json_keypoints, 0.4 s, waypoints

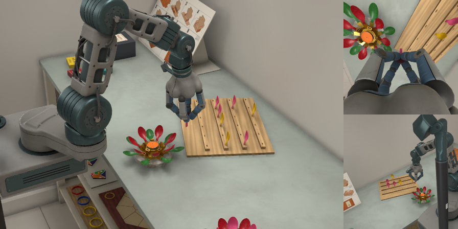R 494 -82 148, 15 3 -99, 77 -62 10, 9, tips 0 -14 156, 13 0 156, 0 14 156, -14 0 156. Base. Camera -285 -1374 1085, 42 74 -53, 88 -48 1
{"arm": {"points": [475.9, -85.6, 266.9, 482.5, -73.6, 146.8, 504.6, -91.4, 149.7], "thumb": [0.0, -13.6, 156.0], "index": [12.9, 0.0, 156.0], "middle": [0.0, 14.0, 156.0], "ring": [-13.8, 0.0, 155.9]}, "base": [0.0, 0.0, 0.000]}

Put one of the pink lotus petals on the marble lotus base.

{"arm": {"points": [379.0, -94.4, 259.8, 396.3, -74.8, 142.2, 399.3, -94.5, 141.1], "thumb": [0.0, -11.7, 155.4], "index": [8.4, 0.0, 154.0], "middle": [0.0, 8.8, 154.0], "ring": [-8.8, 0.0, 153.9]}, "base": [0.0, 0.0, 0.001]}
